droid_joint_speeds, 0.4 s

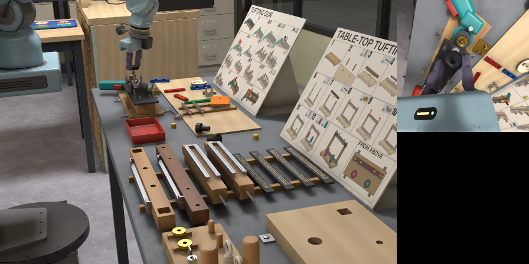R joints 23 37 -4 120 1 41 -2, 425 -163 864, -14 15 -98, 71 71 0, 36. Torso joints 521. Base. Camera 188 -1858 1218, 23 91 -33, 96 -26 -4

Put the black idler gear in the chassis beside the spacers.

[0.01, 0.05, 0.00, -0.03, -0.02, 0.04, -0.01, 0.62, 0.000, 0.000, 0.000, 0.000]
